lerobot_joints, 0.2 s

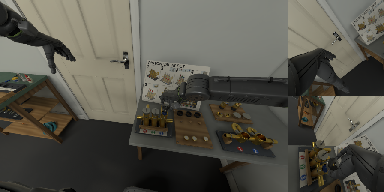R joints 109 40 -108 120 73 -50 47, 475 -43 183, 0 0 -100, 75 66 -1, 22, tips 13 15 104, 13 63 105, 5 38 52, -8 36 47, -18 35 42. L joints 168 75 -136 110 97 -81 30, 445 369 386, 0 0 -100, -100 0 0, 81, tips 13 10 103, 18 -89 104, 3 -90 105, -11 -90 102, -24 -88 86. Torso joints 696. Base. Camera 135 14 560, 72 11 -68, 15 -99 0
{"right_j1.pos": 108.7, "right_j2.pos": 40.2, "right_j3.pos": -108.3, "right_j4.pos": 119.6, "right_j5.pos": 72.8, "right_j6.pos": -49.7, "right_j7.pos": 47.3, "right_grip.pos": 28, "right_thumb_x.pos": 12.8, "right_thumb_y.pos": 15.4, "right_thumb_z.pos": 104.3, "right_index_x.pos": 12.6, "right_index_y.pos": 62.8, "right_index_z.pos": 105.3, "right_middle_x.pos": 5.2, "right_middle_y.pos": 38.0, "right_middle_z.pos": 52.4, "right_ring_x.pos": -8.1, "right_ring_y.pos": 35.7, "right_ring_z.pos": 46.6, "right_little_x.pos": -18.3, "right_little_y.pos": 35.0, "right_little_z.pos": 42.5, "left_j1.pos": 167.9, "left_j2.pos": 75.0, "left_j3.pos": -135.7, "left_j4.pos": 109.9, "left_j5.pos": 97.3, "left_j6.pos": -81.3, "left_j7.pos": 30.4, "left_grip.pos": 100, "left_thumb_x.pos": 12.6, "left_thumb_y.pos": 10.4, "left_thumb_z.pos": 103.3, "left_index_x.pos": 17.7, "left_index_y.pos": -89.1, "left_index_z.pos": 104.2, "left_middle_x.pos": 3.4, "left_middle_y.pos": -89.6, "left_middle_z.pos": 105.2, "left_ring_x.pos": -10.5, "left_ring_y.pos": -90.1, "left_ring_z.pos": 102.1, "left_little_x.pos": -23.6, "left_little_y.pos": -87.9, "left_little_z.pos": 85.7, "t1.pos": 696.3, "forward.pos": 0.0, "left.pos": 0.0, "turn_left.pos": 0.0}

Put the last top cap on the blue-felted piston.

{"right_j1.pos": 107.5, "right_j2.pos": 40.1, "right_j3.pos": -108.8, "right_j4.pos": 119.6, "right_j5.pos": 71.0, "right_j6.pos": -49.2, "right_j7.pos": 48.1, "right_grip.pos": 9, "right_thumb_x.pos": 13.8, "right_thumb_y.pos": 28.0, "right_thumb_z.pos": 102.1, "right_index_x.pos": 13.8, "right_index_y.pos": 50.8, "right_index_z.pos": 103.2, "right_middle_x.pos": 5.2, "right_middle_y.pos": 37.5, "right_middle_z.pos": 53.1, "right_ring_x.pos": -8.2, "right_ring_y.pos": 35.9, "right_ring_z.pos": 46.3, "right_little_x.pos": -18.1, "right_little_y.pos": 35.0, "right_little_z.pos": 42.5, "left_j1.pos": 167.9, "left_j2.pos": 75.0, "left_j3.pos": -135.7, "left_j4.pos": 109.9, "left_j5.pos": 97.3, "left_j6.pos": -81.3, "left_j7.pos": 30.4, "left_grip.pos": 100, "left_thumb_x.pos": 12.6, "left_thumb_y.pos": 10.4, "left_thumb_z.pos": 103.3, "left_index_x.pos": 17.7, "left_index_y.pos": -89.1, "left_index_z.pos": 104.2, "left_middle_x.pos": 3.4, "left_middle_y.pos": -89.6, "left_middle_z.pos": 105.2, "left_ring_x.pos": -10.5, "left_ring_y.pos": -90.1, "left_ring_z.pos": 102.1, "left_little_x.pos": -23.6, "left_little_y.pos": -87.9, "left_little_z.pos": 85.7, "t1.pos": 696.3, "forward.pos": -0.1, "left.pos": 0.1, "turn_left.pos": 0.0}
